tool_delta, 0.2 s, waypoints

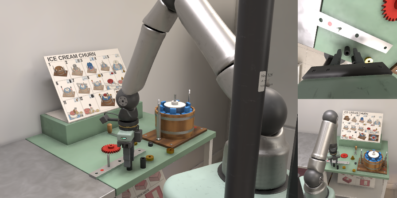R -71 478 914, 0 100 0, 20 0 98, 38. Base. Camera 512, 0 27 96, 100 1 0

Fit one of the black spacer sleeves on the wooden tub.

R500499507500500500500 B500500500
